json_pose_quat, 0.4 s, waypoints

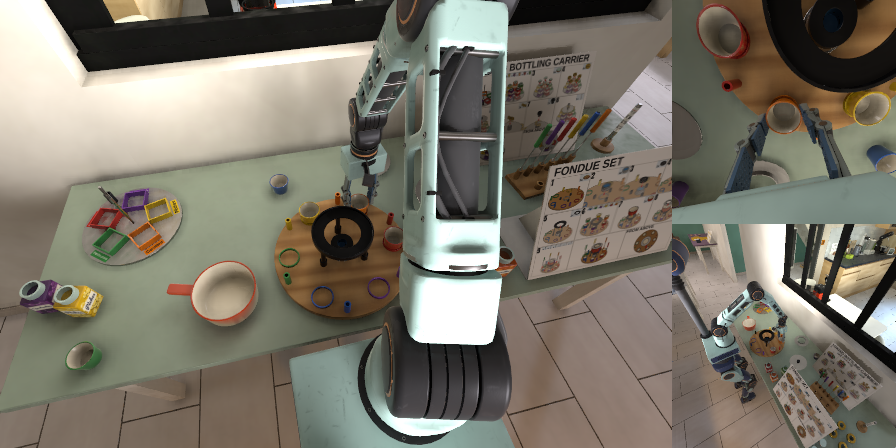R 504 -70 71, -1 0 -100, -12 99 0, 56. Base. Camera -10 118 750, 55 -13 -83, -23 -97 0
{"arm": {"position": [0.504, -0.070, 0.071], "rotation": [0.003, 0.058, -0.998, -0.001], "gripper": 0.056}, "base": [0.000, 0.000, 0.000]}

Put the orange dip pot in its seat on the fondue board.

{"arm": {"position": [0.504, -0.070, 0.065], "gripper": 0.047}}
